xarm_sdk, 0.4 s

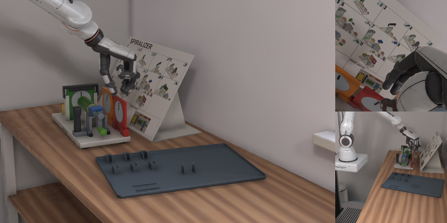R 631 145 996, 7 0 -100, 100 6 7, 17, tips 21 47 177, 34 86 178, 9 86 178, -14 58 91, -31 56 82. Base. Camera 9 -1522 1450, 42 86 -29, 90 -43 2
arm.set_servo_cartesian([631.3, 145.3, 996.3, 175.7, 0.3, 93.2])
arm.set_gripper_position(108)
arm.move_thumb(21.1, 47.1, 176.5)
arm.move_index(34.0, 85.7, 177.8)
arm.move_middle(8.8, 85.8, 178.0)
arm.move_ring(-13.7, 57.9, 91.3)
arm.move_little(-30.7, 56.0, 82.2)
base.move(0.0, 0.0, 0.0)

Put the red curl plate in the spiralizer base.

arm.set_servo_cartesian([612.6, 141.0, 1063.1, 175.9, 0.3, 93.3])
arm.set_gripper_position(225)
arm.move_thumb(21.1, 36.1, 176.5)
arm.move_index(34.0, 96.7, 177.8)
arm.move_middle(8.8, 96.8, 178.0)
arm.move_ring(-13.7, 56.9, 93.3)
arm.move_little(-30.4, 55.9, 83.7)
base.move(0.0, -0.1, 0.0)
